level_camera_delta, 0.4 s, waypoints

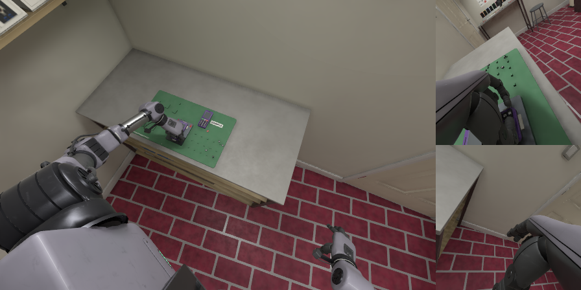R 416 758 -90, 0 100 0, 70 0 71, 96, tips 15 -12 123, 26 105 124, 5 106 125, -16 106 122, -40 102 103. L -224 860 394, -1 100 -5, -97 0 25, 9, tips 15 -29 108, 22 -61 110, 5 -44 68, -11 -41 60, -27 -38 55. Base. Head 45 68. Camera 889, 0 92 38, 100 0 0

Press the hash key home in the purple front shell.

Rt500500500i500500500m500500500r500500500 L510493496499500495498t500498500i500499500m500500505r500501504l500500504 B500500500
